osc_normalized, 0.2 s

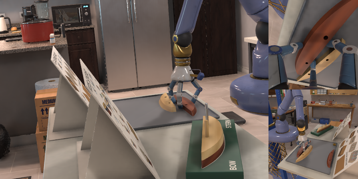R 379 -101 14, 5 0 -100, 100 4 5, 73, tips 0 -40 140, 40 23 143, -40 23 143. Base. Camera 779 1428 441, -14 -97 -22, -98 16 -9

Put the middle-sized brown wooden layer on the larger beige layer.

[-0.021, 0.002, -0.020, 0.016, -0.086, -0.003, 0.11, 0.000, -0.021, 0.020, -0.022, -0.007, -0.027, -0.011, 0.004, 0.014, 0.000, 0.000, 0.000]
